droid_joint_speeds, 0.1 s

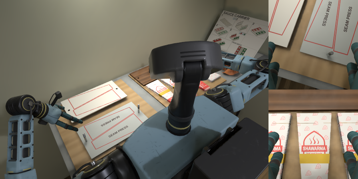R joints 59 103 -63 114 -94 51 -73, 473 -472 911, 57 0 -82, -1 -100 0, 105, tips 19 -60 131, 19 61 132, -19 60 132, -19 -60 132. L joints 39 50 -12 110 -88 102 -124, 463 221 971, 15 -55 -82, -96 -26 0, 112, tips 19 66 131, 19 -66 131, -19 -66 131, -19 66 131. Torso joints 601. Base. Camera -144 270 1562, 64 -42 -64, -58 -81 -4

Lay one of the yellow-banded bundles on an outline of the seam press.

[-0.17, -0.06, -0.19, -0.07, -0.19, -0.33, 0.07, 0.23, 0.000, -0.073, -0.009, 0.000, 0.122, -0.008, 0.000, 0.122, -0.008, 0.000, -0.122, -0.008, -0.01, 0.00, 0.01, 0.01, 0.00, 0.00, 0.00, 0.00, 0.000, 0.000, 0.000, 0.000, 0.000, 0.000, 0.000, 0.000, 0.000, 0.000, 0.000, 0.000, 0.000, 0.000, 0.000, 0.00]
